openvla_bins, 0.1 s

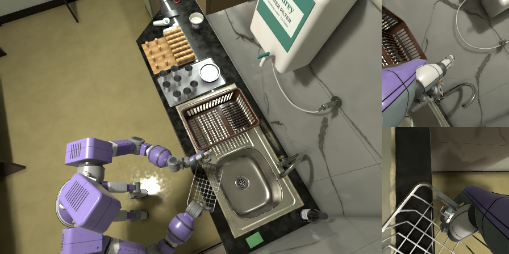R 62 446 1362, 22 -34 92, -13 92 37, 0, tips 15 47 120, 21 62 123, 1 54 125, -13 63 122. L 127 196 1235, 87 42 -26, -49 81 -33, 0, tips 67 -94 80, 22 -39 60, 5 -38 52, -12 -36 49. Base. Camera 2293, -2 -35 -94

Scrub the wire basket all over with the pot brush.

128 128 128 128 128 128 0 128 128 128 128 127 128 128 127 127 128 127 128 128 128 128 128 128 128 0 128 128 128 128 128 128 128 128 128 128 128 128 128 128 128
